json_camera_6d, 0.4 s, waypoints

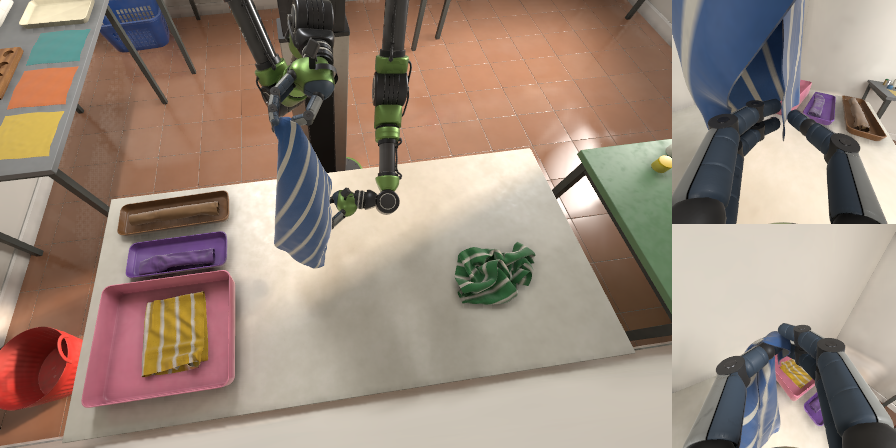R -103 -186 580, -51 82 -25, -84 -53 -1, 0, tips 0 -5 145, 12 2 148, -12 2 147. L -69 -11 971, -85 49 -20, -52 -76 38, 7, tips 0 12 146, 12 -12 146, -12 -11 147. Base. Camera 1057, -1 -44 -90
{"right": {"position": [-0.103, -0.186, 0.580], "rotation": [0.147, -0.208, -0.967, -0.845, -0.535, -0.013], "gripper": 0.000, "thumb": [0.000, -0.005, 0.145], "index": [0.012, 0.002, 0.148], "middle": [-0.012, 0.002, 0.147]}, "left": {"position": [-0.069, -0.011, 0.971], "rotation": [-0.033, -0.426, -0.904, -0.524, -0.763, 0.379], "gripper": 0.007, "thumb": [0.000, 0.012, 0.146], "index": [0.012, -0.012, 0.146], "middle": [-0.012, -0.011, 0.147]}, "base": [0.000, 0.000, 0.000]}

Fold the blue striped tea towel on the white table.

{"right": {"position": [-0.103, -0.186, 0.580], "rotation": [0.147, -0.208, -0.967, -0.845, -0.535, -0.013], "gripper": 0.000, "thumb": [0.000, 0.013, 0.136], "index": [0.012, -0.013, 0.140], "middle": [-0.012, -0.013, 0.140]}, "left": {"position": [-0.069, -0.011, 0.971], "rotation": [-0.033, -0.426, -0.904, -0.524, -0.763, 0.379], "gripper": 0.000, "thumb": [0.000, 0.005, 0.146], "index": [0.012, -0.004, 0.147], "middle": [-0.012, -0.002, 0.146]}, "base": [0.000, 0.000, 0.000]}
